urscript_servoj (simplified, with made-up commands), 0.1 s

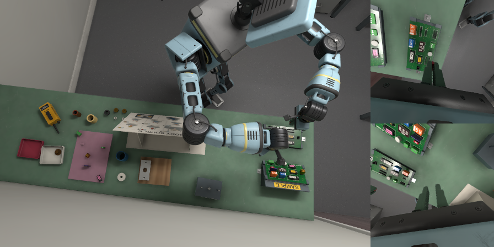R joints 130 37 -106 90 -74 87 52, 528 -214 230, 1 0 -100, -2 -100 0, 18. L joints 110 10 -91 72 -88 89 -73, 544 20 150, 0 0 -100, -71 71 0, 5. Torso joints 465. Base. Camera 425 -571 1302, -18 14 -97, 62 78 0
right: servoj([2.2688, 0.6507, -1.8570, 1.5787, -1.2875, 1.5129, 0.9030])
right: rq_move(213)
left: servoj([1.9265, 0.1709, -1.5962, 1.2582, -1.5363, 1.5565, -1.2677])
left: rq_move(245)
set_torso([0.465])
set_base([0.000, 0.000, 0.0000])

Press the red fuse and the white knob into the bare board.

right: servoj([2.3157, 0.7157, -1.8998, 1.6000, -1.2764, 1.5186, 0.9634])
left: servoj([1.9053, 0.0895, -1.6086, 1.2177, -1.5570, 1.5287, -1.2272])
left: rq_move(254)
set_torso([0.462])
set_base([0.000, 0.000, -0.0001])
